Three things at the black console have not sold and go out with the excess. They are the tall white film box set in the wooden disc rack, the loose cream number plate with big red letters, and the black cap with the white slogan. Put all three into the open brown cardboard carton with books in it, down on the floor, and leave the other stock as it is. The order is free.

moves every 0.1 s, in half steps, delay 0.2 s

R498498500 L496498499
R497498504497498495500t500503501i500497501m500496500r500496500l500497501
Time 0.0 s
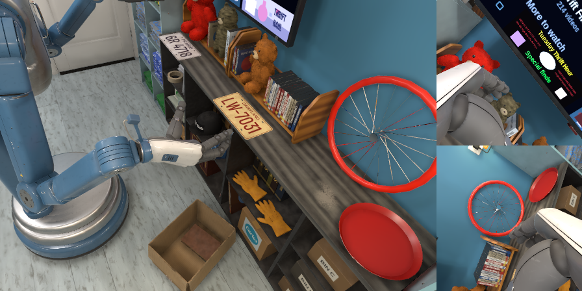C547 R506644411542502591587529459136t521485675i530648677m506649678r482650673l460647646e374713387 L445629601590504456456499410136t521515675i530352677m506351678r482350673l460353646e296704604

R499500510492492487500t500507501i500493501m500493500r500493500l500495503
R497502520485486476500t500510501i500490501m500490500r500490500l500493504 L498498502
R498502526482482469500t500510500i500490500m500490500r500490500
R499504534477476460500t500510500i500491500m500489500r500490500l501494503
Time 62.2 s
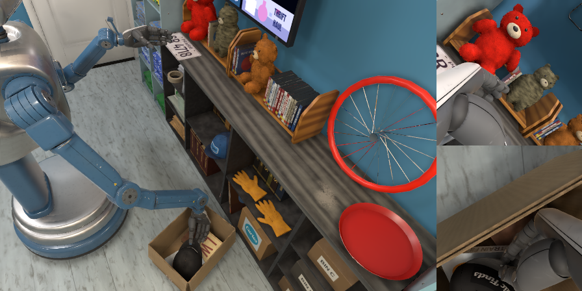C547 R500887426485556419528581551000t521555675i529573678m505573677r482573672l461573655e425763419 L445687602590504456456499410136t521515675i530352677m506351678r482350673l460353646e296763604

Rt500506498i500496498m500499499r500499500
Rt500499500i499500500m500501500r500501500
Ri499501500l500501500
Rt500500499i500501500m500501500r500501500l500502500
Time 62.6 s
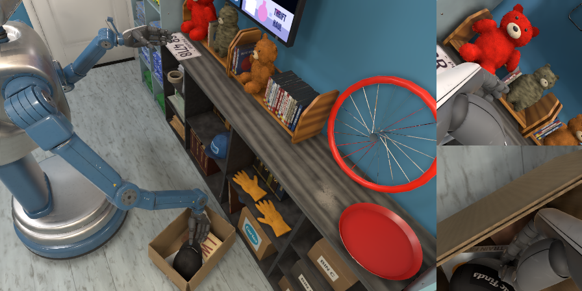C547 R500887426486557419528581552000t521555676i530573678m505573677r482573672l461573655e425763418 L445687602590504456456499410136t521515675i530352677m506351678r482350673l460353646e296763604

Rr500501500l500502500
Rt500498500i500504500m500503500r500503500l500504500
Rt500493500i500511501m500509500r500509500l500507500
Rt500488501i500516501m500513500r500513500l500515500
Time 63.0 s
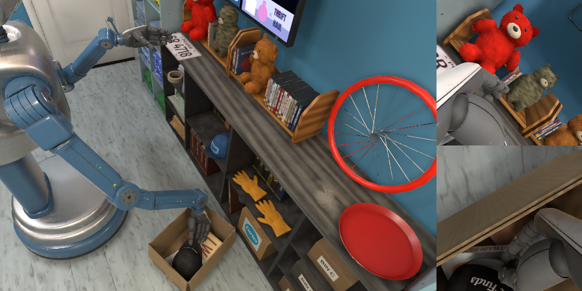C547 R500887426486557419528581552001t521553676i529575679m505575678r482574672l461574655e425763418 L445687602590504456456499410136t521515675i530352677m506351678r482350673l460353646e296763604

Rt500488501i501514500m500513500r500514500l500511500
Rt500489501i501509499m500511500r500512500l500514500
Ri501506499m500508500r500509500l500510500
Ri500506500l500509500
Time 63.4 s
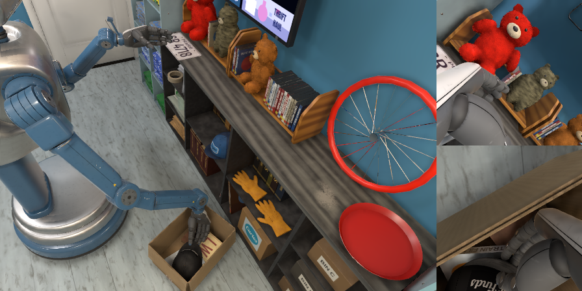C547 R500887426486557419528581552023t521543676i529589679m505586678r482586672l461586655e425763419 L445687602590504456456499410136t521515675i530352677m506351678r482350673l460353646e296763604

Rt501500500i500506500
R500498502502500500500t501501500i500507501m501503501
R501490510512500498500m501504501
R503480523523502495500t500501500i500507501
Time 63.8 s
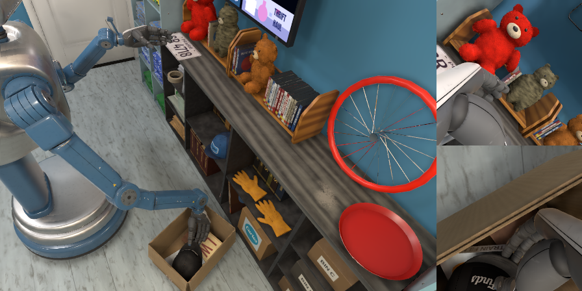C547 R500887425486557419528581551037t521535677i530593677m505594677r482597672l461598655e425763418 L445687602590504456456499410136t521515675i530352677m506351678r482350673l460353646e296763604

R504470531531502494500i500507501m500503501
R508460531535502493500i500499500m500499500
R506440527531500494500i500497500
R505420519525502497500i500496500
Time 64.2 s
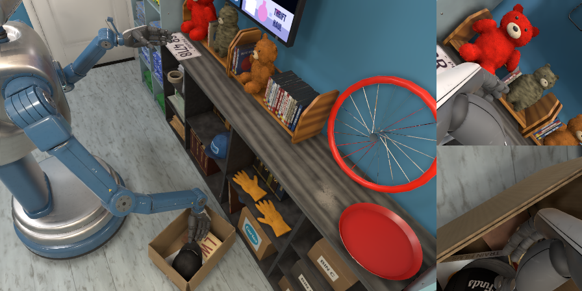C547 R500884430487567427530573562041t521537677i530600678m506598678r482597672l461599655e420764410 L445687602590504456456499410136t521515675i530352677m506351678r482350673l460353646e296763604

R502402512514502500500
R502390502
R500384500
R502382498
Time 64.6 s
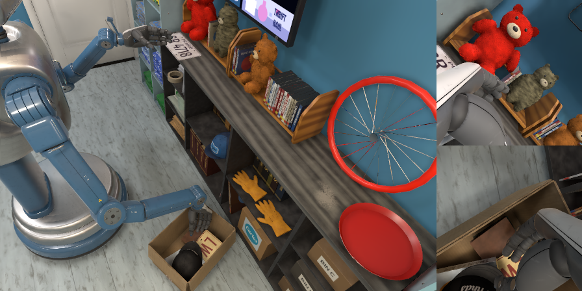C547 R502870435490580440532559574038t521537677i530596678m506597678r482597672l461599655e414763396 L445687602590504456456499410136t521515675i530352677m506351678r482350673l460353646e296763604

R498384498
R494382499e508484471
R486384502e504486472
R478384501e504484472
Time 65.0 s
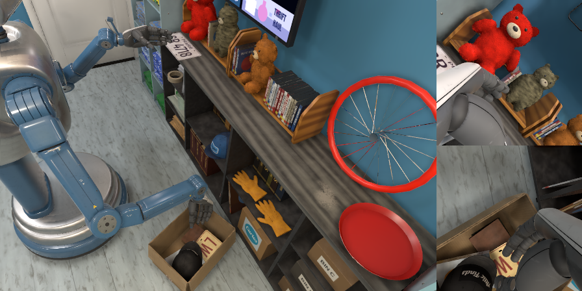C547 R501849435491580441532559574038t521537677i530596678m506596678r482597672l461599655e414759385 L445687601590504456456499410136t521515675i530352677m506351678r482350673l460353646e296763604

R470388500
R465392501
R465410501
R474430500
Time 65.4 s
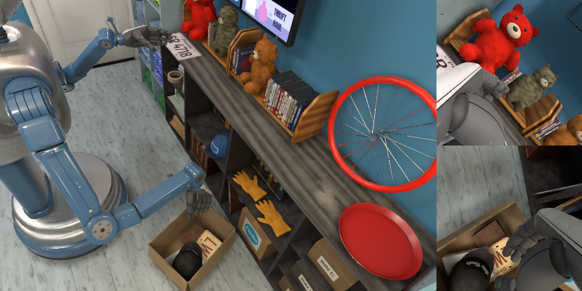C547 R498826435491580441532558574038t521537677i530596678m506596678r482597672l461599655e413756377 L445687602590504456456499410136t521515675i530352677m506351678r482350673l460353646e296763604

R484460500
hold
R498496500
hold
